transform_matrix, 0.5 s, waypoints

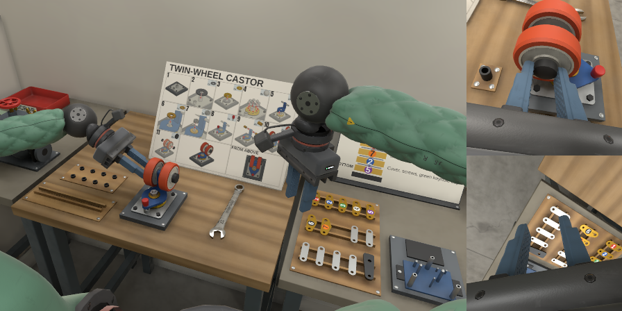R 493 -357 223, 0 0 -100, 85 53 0, 34. L 721 6 82, -20 -84 -50, -97 24 0, 25. Base. Camera -45 -251 665, 83 3 -56, 8 -100 6
right matrix: -0.531 0.847 0.000 0.493 0.847 0.531 -0.002 -0.357 -0.001 -0.001 -1.000 0.223; gripper: 0.034
left matrix: -0.123 -0.972 -0.202 0.721 -0.488 0.236 -0.840 0.006 0.864 -0.005 -0.503 0.082; gripper: 0.025
base: 0.000 0.000 0.000

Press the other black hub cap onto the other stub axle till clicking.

right matrix: -0.531 0.847 0.000 0.493 0.847 0.531 0.000 -0.359 0.000 0.000 -1.000 0.223
left matrix: -0.120 -0.972 -0.202 0.721 -0.488 0.235 -0.841 0.013 0.865 -0.002 -0.502 0.082; gripper: 0.017
